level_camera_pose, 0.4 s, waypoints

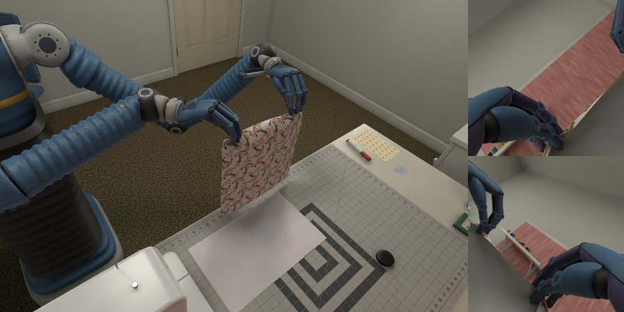R 36 490 559, 76 60 -24, 59 -80 -12, 0, tips 15 36 144, 24 47 143, 6 45 144, -10 42 138. L 206 489 690, 31 63 -71, -26 78 58, 0, tips 15 -33 144, 24 -44 143, 6 -45 143, -10 -42 138. Camera 827, 5 71 70, 100 -7 0
R509623390576560476559420488000t500500500i500500500m500500500r500500500 L552622422531563429474578558000t500500500i500500500m500500500r500500500

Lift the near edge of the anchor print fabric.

Rt500512499i498493497m500494497 Lt501488499i497507497m500504498
